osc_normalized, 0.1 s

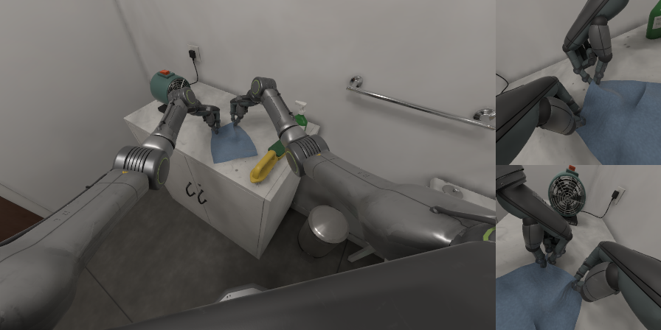R 866 -100 44, -9 22 -97, 93 37 0, 0, tips 19 51 146, 20 63 147, 8 53 74, -12 51 67, -26 50 61. L 857 -8 21, -11 -13 -99, -83 55 2, 0, tips 18 -48 148, 20 -61 149, 7 -52 83, -11 -48 74, -25 -47 67. Camera 135 -16 611, 63 -12 -77, -20 -98 0

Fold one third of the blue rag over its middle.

[-0.016, -0.007, 0.021, -0.016, -0.010, -0.034, 1.00, 0.000, 0.000, 0.000, 0.000, 0.000, 0.000, 0.000, 0.000, 0.000, 0.000, 0.000, 0.000, 0.000, 0.000, 0.000, -0.010, 0.000, 0.038, -0.027, 0.006, 0.021, 0.99, 0.000, 0.000, 0.000, 0.000, 0.000, 0.000, 0.000, 0.000, -0.011, 0.000, -0.003, -0.007, -0.002, 0.000, -0.009]
